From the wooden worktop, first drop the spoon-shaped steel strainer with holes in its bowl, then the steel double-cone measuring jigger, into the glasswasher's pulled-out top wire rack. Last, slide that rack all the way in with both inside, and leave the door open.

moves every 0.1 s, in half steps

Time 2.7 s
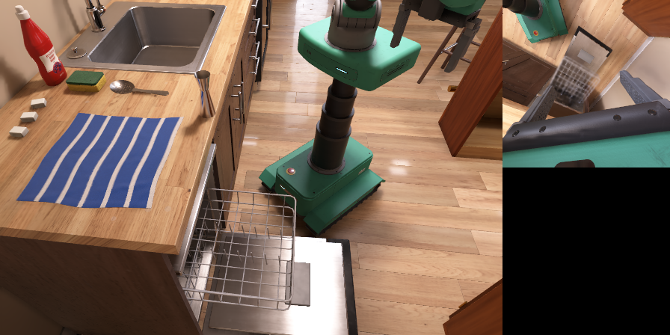C548 R584583396501600500561500421110e589507455

R500498500
R495498505
R483500508500502500495
R460502515500506500500
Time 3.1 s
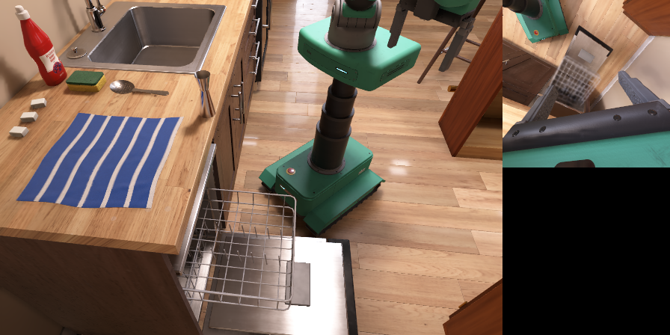C548 R583583397501600500560500420105e588506456

R435506525498510502495
R413510531498512502500
R404510535498512502494
R396512538500514502500
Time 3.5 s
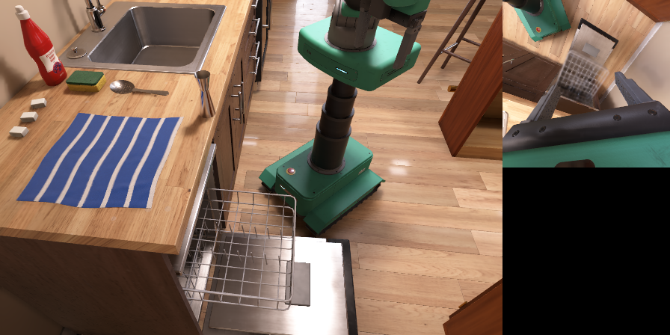C548 R563586404500600499553500415094e578505461

R396510541499514504495
R394510540499514504500
R396510538499514504495
R394512538499514504500
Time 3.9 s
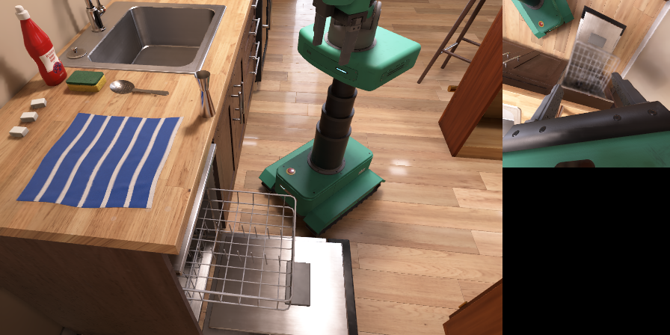C548 R541590413498600498543499410084e565505467

R394512542501514504495
R396510541501514504500
R394512538499514504495
R396510539499514504500
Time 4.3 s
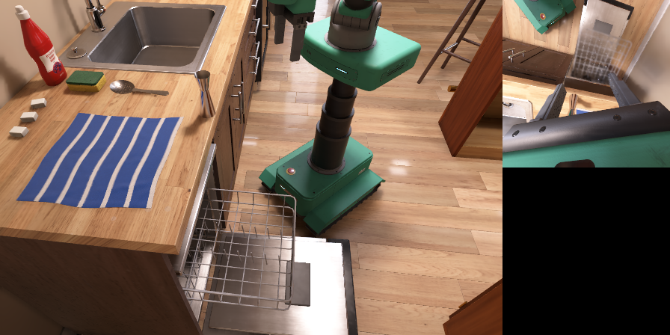C548 R518593422496600498533499406074e552507471

R394512540499512504495
R396512538501512504500
R394512540501514504495
R394512538499514506500
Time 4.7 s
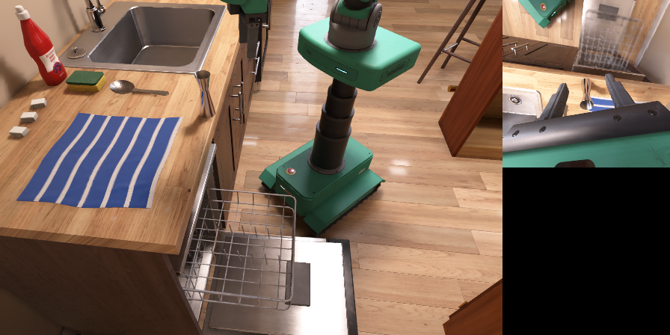C548 R496596431495600499524500403064e538511475

R394510538499514506494
R396510538501514504500
R394512540501514504496
R394514538499514506500
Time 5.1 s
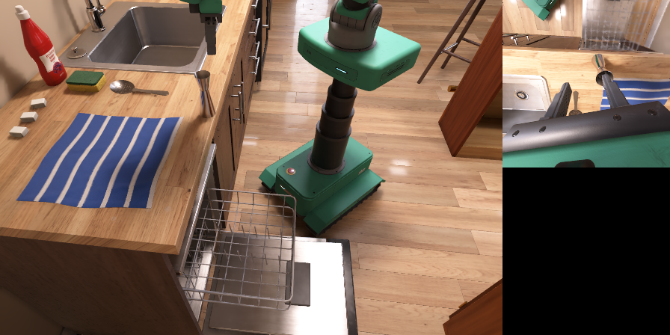C548 R476598438493600499515500401054e524516478

R396516538499514506496
R396522536501514504500
R395530534501514504500
R399538531501514506500
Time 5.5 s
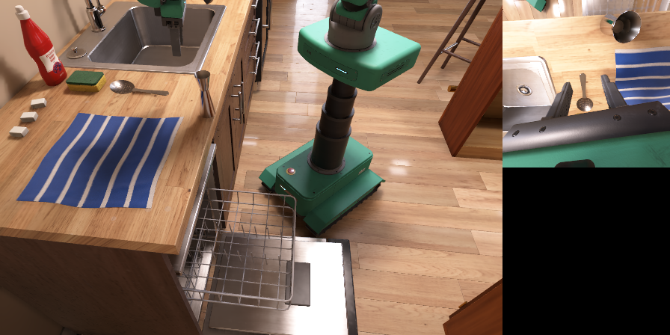C548 R451605447491600500503500400050e509525478

R403542529499514506496
R404548522499514506500
R406556522501516504500e439588478
R413558517501514506500
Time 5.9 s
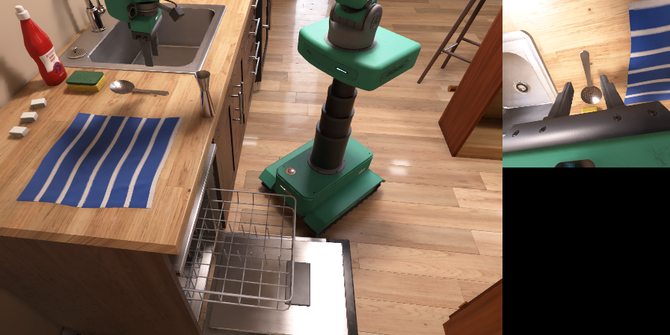C548 R433614452489599501493500400046e495541476

R425558512501512506500
R442544507501508504500
R464532503501506504500
R484514502
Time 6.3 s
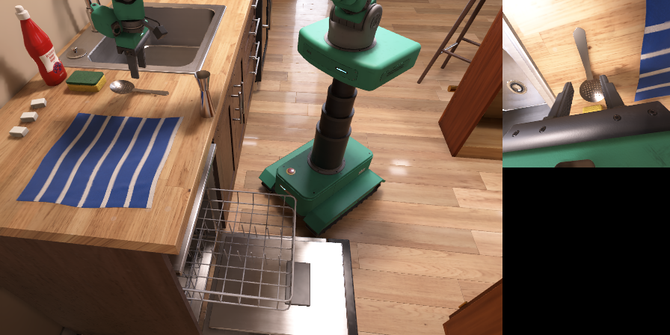C548 R420625455487599502486500401046e486557472

hold
R500496500
hold
hold
hold
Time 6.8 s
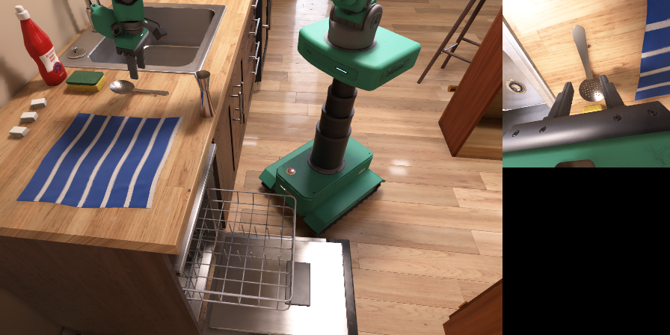C548 R420625455486599502486500401046e486557472

hold
R502494500
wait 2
R500496502
hold
R500498502
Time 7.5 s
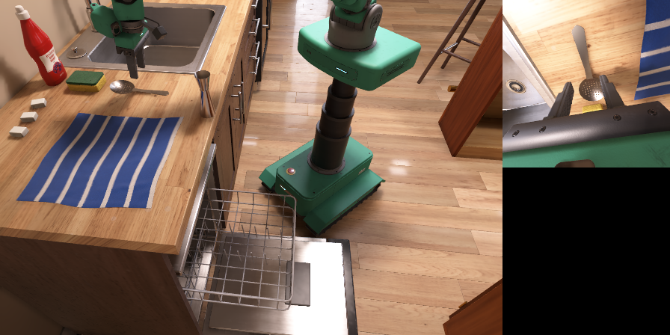C548 R420625455486599502486500401046e486557472

R500506500
R496518501
R492536499
R488550500
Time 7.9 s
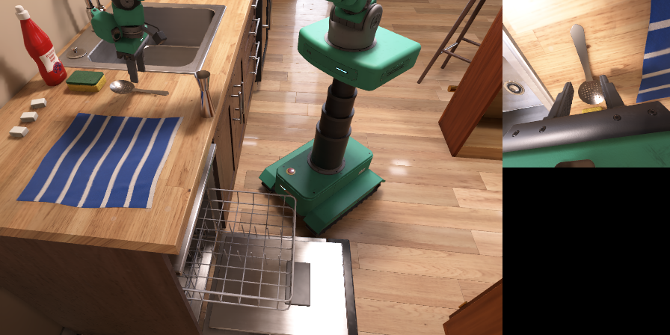C548 R419628454486599502486500401046e485560472

R488552500
R490544501
R496532501
R500520502
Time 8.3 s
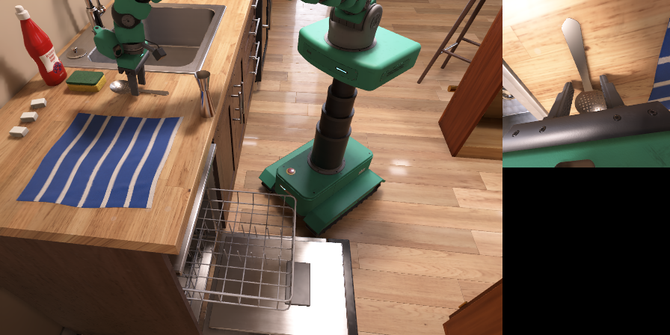C548 R416639454486599502486500401046e482567471

R502506502
hold
R500498500500500500460
R500498500500500500460
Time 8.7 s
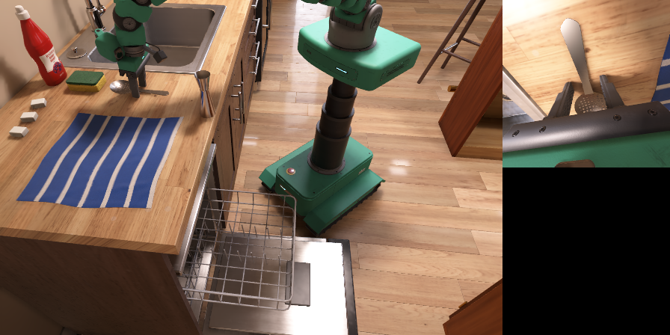C548 R416641454486599502486500401046e482567471

R500498502500500500460
R502496502
hold
hold
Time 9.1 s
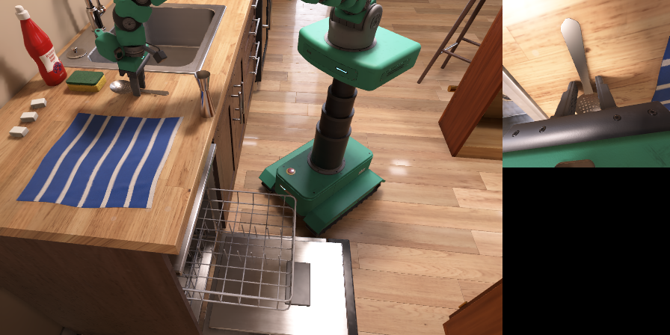C548 R416641454486599502486500401032e482567471

R500498500500500500483
hold
hold
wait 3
R502486502
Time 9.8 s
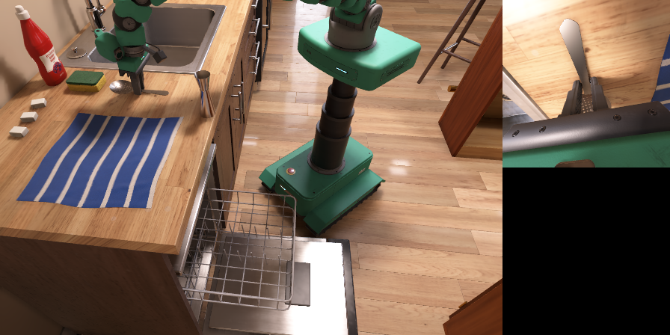C548 R416641454486599502486500401017e482568471

R504470501
R508442501
R512418498
R524402495
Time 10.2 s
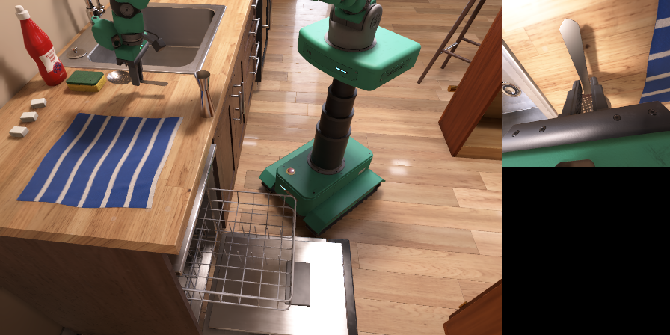C548 R418630454486599502486500401017e484561472

R537400491
R557414487
R564430484
R576446480e559426507
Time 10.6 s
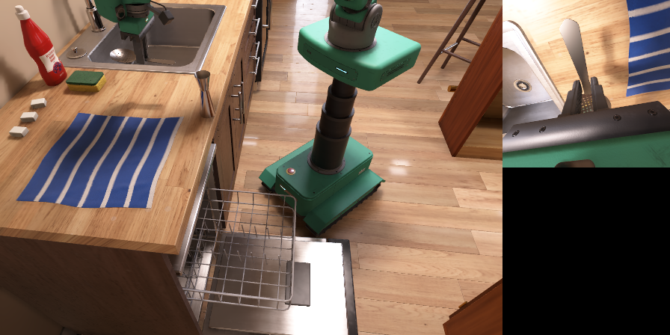C548 R426614452486599502486500401017e493544473

R588456477e566428510
R597460473
R601464473
R605466472
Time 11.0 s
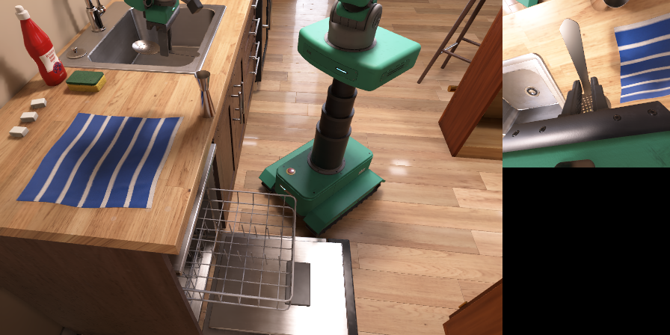C548 R448605446485599502486500401017e508529476

R607466470
R605466472
R605464470
R605470468
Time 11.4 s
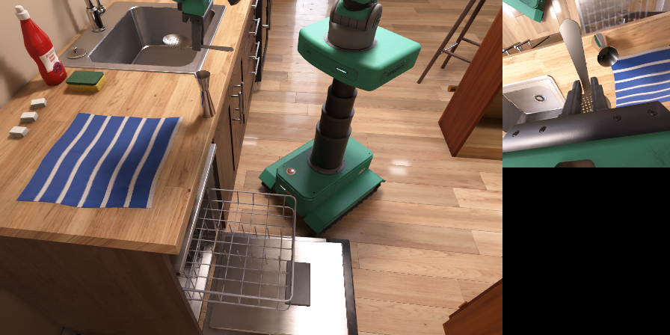C548 R471598439485599502486500401017e523517477

R605478466
R606490462
R604508459
R595530454
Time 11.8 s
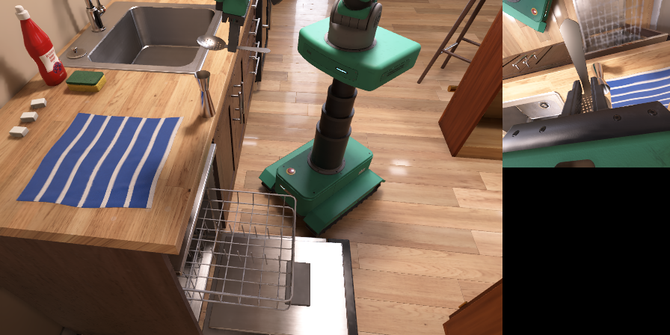C548 R493597431485599503486501401017e538512474

R581552453498500498500
R562574452
R545590456
R525600458
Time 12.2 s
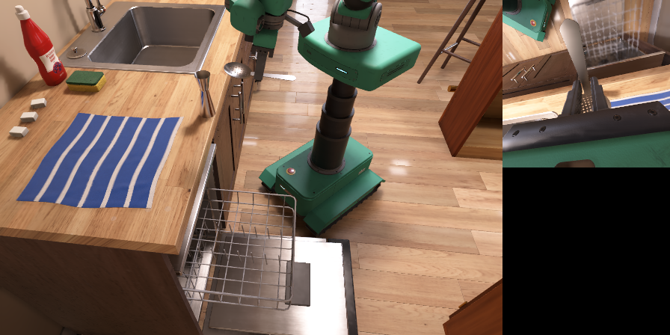C548 R506612422486599503486501401017e544517464

R514604464e483562450
R504606465
R498608466
R494606467
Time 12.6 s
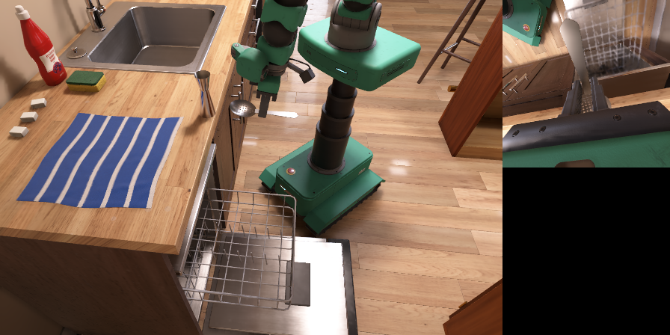C548 R508635414486599503486501401017e541531453

R494608469498498500500
R494604469
R494608469
R494608467
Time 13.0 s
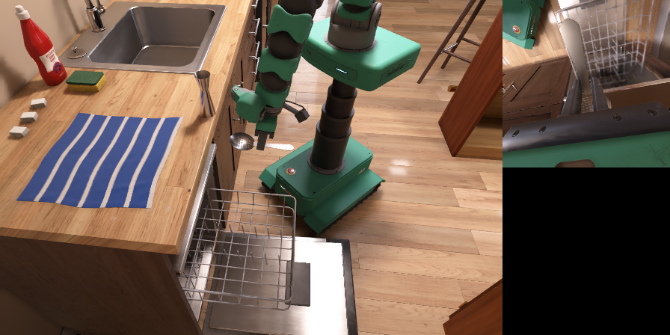C548 R506658408487599503487501401017e537548441

R494608469
R494606469
R496608470
R496608470
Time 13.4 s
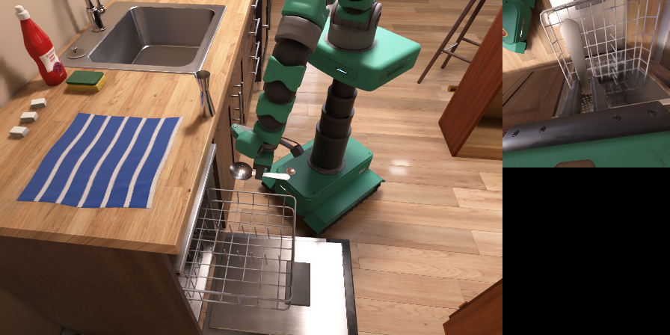C548 R505681401487599503487501401017e534568431

R494610469
R494608469
R496608468
R496608468
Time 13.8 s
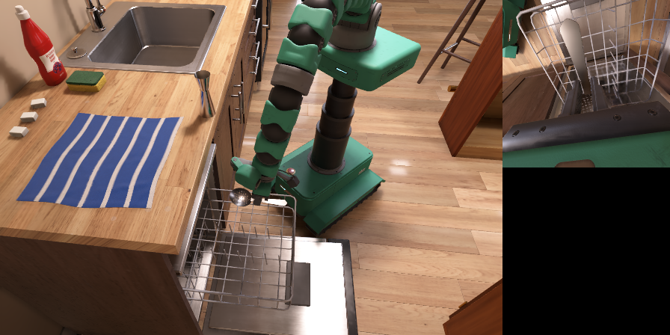C548 R504701396487599503486502401017e531590423

R496610470
R496602468
R499594474
R499576478
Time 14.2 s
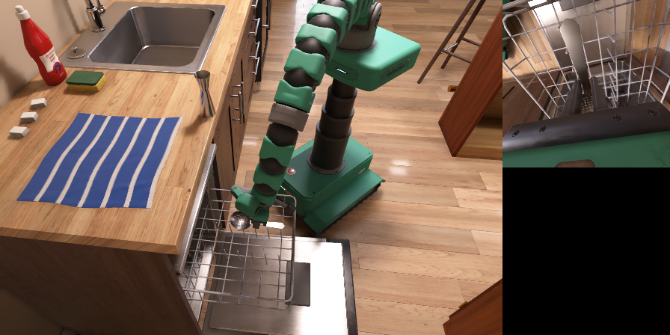C548 R503726389487599503486501401017e530613419

R498552484
R499528494
R499508496
hold
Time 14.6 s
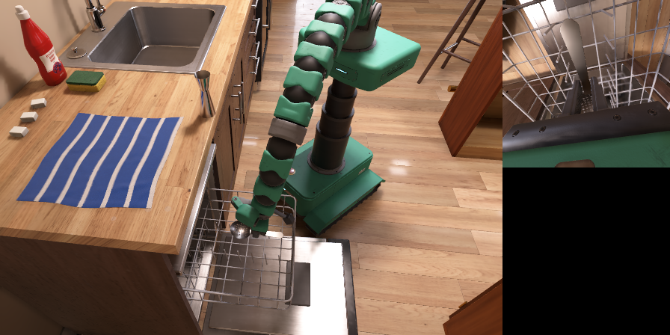C548 R502734387486599502486500401017e531622418

hold
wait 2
R500502502
R500512502e506516497
R500526500e506530497
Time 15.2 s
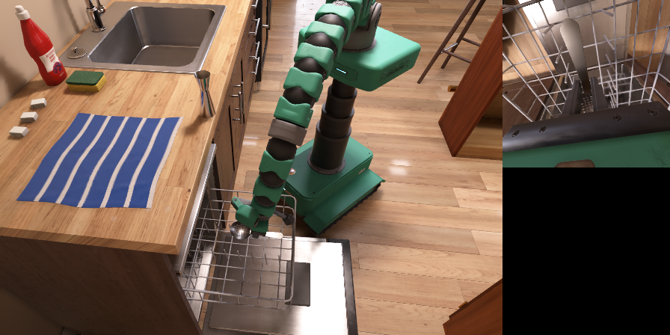C548 R502735387486599502487500401017e531623418

R502540500e504542498
R500550502e500554500
R500552502e500556500
R500548500e500552500
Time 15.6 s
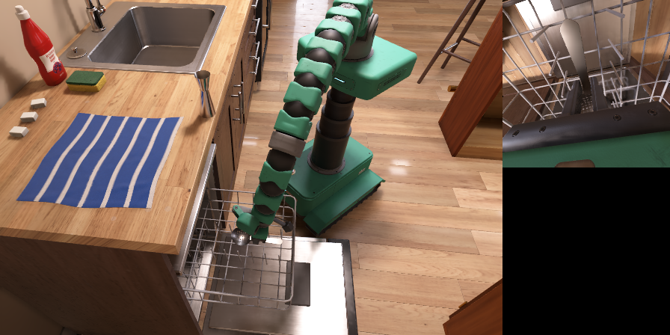C548 R502746387486599502487500401017e531634418

R500542500e500546500
R500542500e500546500
R500540502e500544500
R500538502e500540500
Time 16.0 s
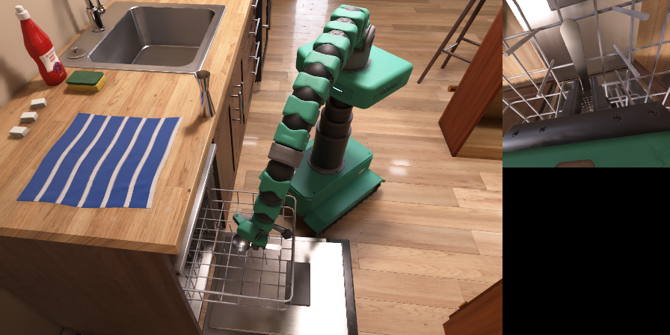C548 R502756387486599502487500401017e531644418

R500524500e498528500
R502510500e498514500
Re498504500
hold
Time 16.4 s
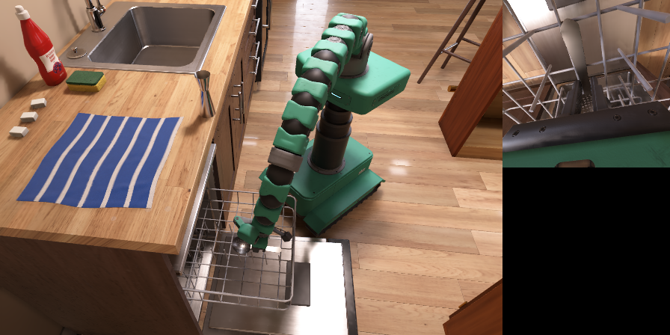C548 R502760387486599502486500401017e531647418

hold
hold
R500500500500498500525
hold
hold
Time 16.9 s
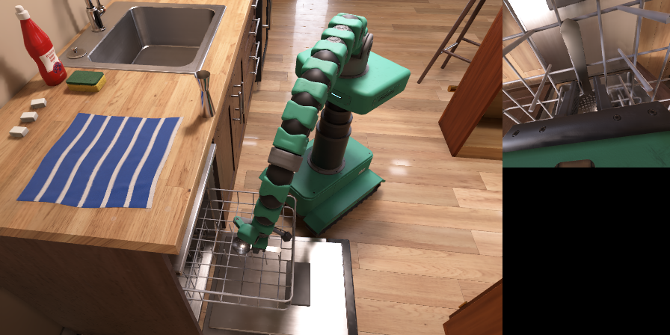C548 R502760386486599502487500401040e531648418

hold
hold
hold
R500486500
R500470500
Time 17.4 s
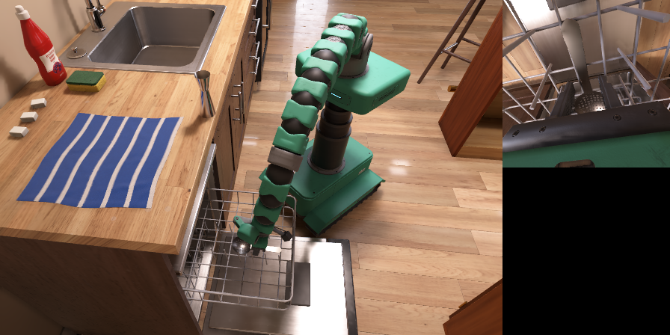C548 R502758387486599502487500401042e531647418

R500442500
R500420500
R500400502
R500390500
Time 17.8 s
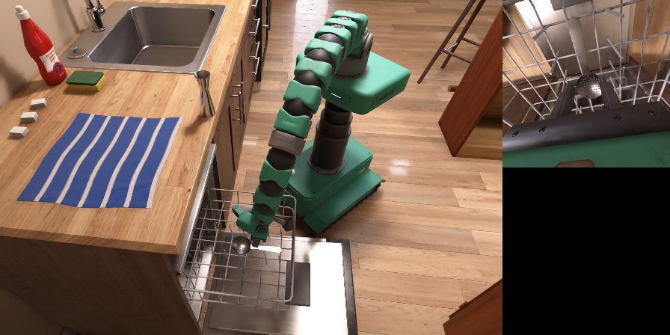C548 R502741386486599501487499401042e531632418

R498384502
R501386506502498500503
R501384510502494500500
R502384512502490500507
